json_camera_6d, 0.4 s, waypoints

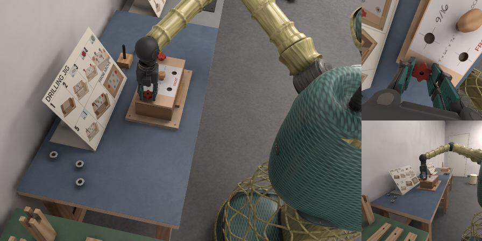R -134 -110 1312, -7 60 79, 100 6 4, 38. Base. Camera 1115, 7 -61 -79
{"arm": {"position": [-0.134, -0.110, 1.312], "rotation": [0.019, -0.794, 0.607, 0.997, 0.056, 0.043], "gripper": 0.038}, "base": [0.000, 0.000, 0.000]}

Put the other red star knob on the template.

{"arm": {"position": [-0.133, -0.111, 1.313], "rotation": [0.443, -0.697, 0.563, 0.894, 0.391, -0.219], "gripper": 0.000}, "base": [0.000, 0.000, 0.000]}
